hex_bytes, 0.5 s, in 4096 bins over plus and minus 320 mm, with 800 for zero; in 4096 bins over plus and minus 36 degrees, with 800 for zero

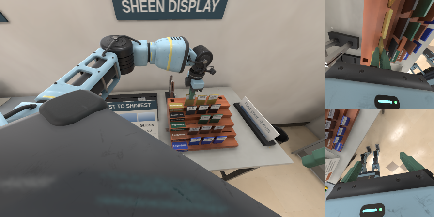R 362 244 41, 0 100 0, 84 0 -54, 110. L 152 386 447, -1 100 1, 8 1 -100, 5. Base. Head 33 47. Camera 588, 0 73 68, 100 0 0

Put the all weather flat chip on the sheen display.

8008008008008008000007FF801849800800800FFF800800800800800
